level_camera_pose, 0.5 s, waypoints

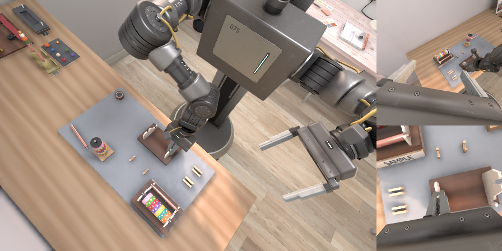R 59 716 219, -27 91 -33, -76 0 64, 5. L 261 372 85, -72 64 -26, -11 27 96, 110. Camera 1566, 16 89 42, 98 -18 0
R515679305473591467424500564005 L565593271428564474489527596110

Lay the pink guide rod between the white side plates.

R515679305473591468424500564030
